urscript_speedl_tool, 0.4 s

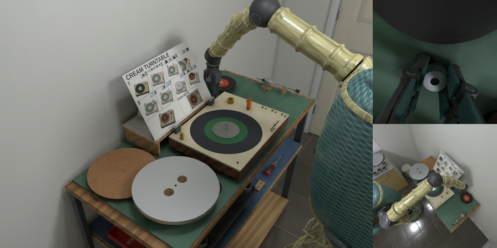R 122 1005 1591, -1 100 -1, 80 0 -60, 26. Base. Camera 1042, -1 60 80, 100 1 0

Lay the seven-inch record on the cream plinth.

speedl(in_tool([0.000, 0.001, -0.007, 0.00, 0.00, 0.00]), a=5)
rq_move(147)
set_base([0.000, 0.000, 0.000])
